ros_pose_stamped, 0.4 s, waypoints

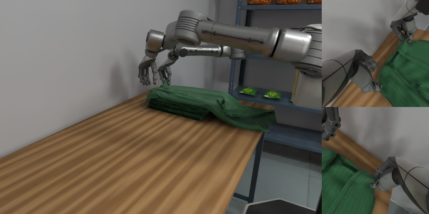R 806 -144 81, -24 0 -97, 97 0 -24, 0, tips 17 43 135, 25 59 136, 6 58 136, -11 52 131. L 794 46 132, -24 7 -97, -92 30 25, 44, tips 14 -21 134, 25 -81 135, 7 -81 135, -12 -82 131. Base. Camera 96 1095 475, 49 -80 -36, -85 -52 0
right_pose: {position: {x: 0.8057, y: -0.1437, z: 0.0806}, orientation: {x: -0.702, y: -0.702, z: 0.087, w: 0.084}}
right_gripper: {position: 0.0000}
right_thumb: {thumb_x: 0.0171, thumb_y: 0.0426, thumb_z: 0.1351}
right_index: {index_x: 0.0247, index_y: 0.0593, index_z: 0.1363}
right_middle: {middle_x: 0.0064, middle_y: 0.0583, middle_z: 0.1364}
right_ring: {ring_x: -0.0109, ring_y: 0.0516, ring_z: 0.1311}
left_pose: {position: {x: 0.7939, y: 0.0456, z: 0.1320}, orientation: {x: 0.582, y: -0.804, z: -0.101, w: 0.076}}
left_gripper: {position: 0.0437}
left_thumb: {thumb_x: 0.0137, thumb_y: -0.0209, thumb_z: 0.1342}
left_index: {index_x: 0.0251, index_y: -0.0807, index_z: 0.1353}
left_middle: {middle_x: 0.0066, middle_y: -0.0810, middle_z: 0.1354}
left_ring: {ring_x: -0.0116, ring_y: -0.0815, ring_z: 0.1314}
base: {forward: 0.0000, left: 0.0000, turn_left: 0.000}

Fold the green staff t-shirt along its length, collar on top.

right_pose: {position: {x: 0.8056, y: -0.1438, z: 0.0804}, orientation: {x: -0.702, y: -0.702, z: 0.087, w: 0.084}}
right_gripper: {position: 0.0004}
right_thumb: {thumb_x: 0.0183, thumb_y: 0.0552, thumb_z: 0.1319}
right_index: {index_x: 0.0242, index_y: 0.0528, index_z: 0.1333}
right_middle: {middle_x: 0.0067, middle_y: 0.0537, middle_z: 0.1344}
right_ring: {ring_x: -0.0109, ring_y: 0.0515, ring_z: 0.1311}
left_pose: {position: {x: 0.8060, y: 0.0423, z: 0.1249}, orientation: {x: 0.642, y: -0.751, z: -0.116, w: 0.101}}
left_gripper: {position: 0.0521}
left_thumb: {thumb_x: 0.0125, thumb_y: -0.0157, thumb_z: 0.1342}
left_index: {index_x: 0.0251, index_y: -0.0859, index_z: 0.1354}
left_middle: {middle_x: 0.0066, middle_y: -0.0862, middle_z: 0.1354}
left_ring: {ring_x: -0.0116, ring_y: -0.0868, ring_z: 0.1314}
base: {forward: 0.0001, left: 0.0000, turn_left: 0.000}
